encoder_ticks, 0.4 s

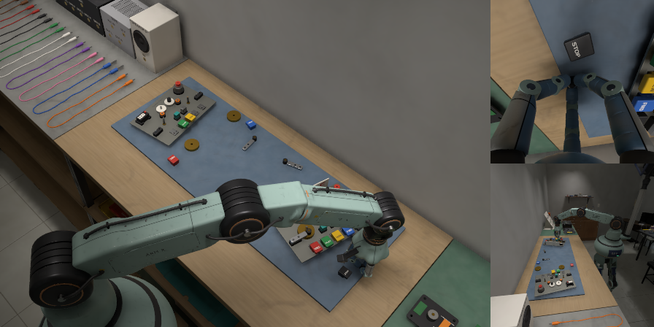R joints 122 75 41 5 66 -77, -388 -592 881, 0 -1 -100, 68 -74 1, 8, tips 0 -11 146, 10 6 147, -12 7 146. Torso joints 310. Base. Camera -602 105 2085, 43 -47 -77, -72 -70 2
3439,2903,2517,2108,2801,1170,8,0,-11,146,10,6,147,-12,7,146,310,0,0,2048

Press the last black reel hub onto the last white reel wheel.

3420,2805,2607,2109,2808,1151,0,0,-3,142,-1,0,141,-1,0,140,310,0,0,2048
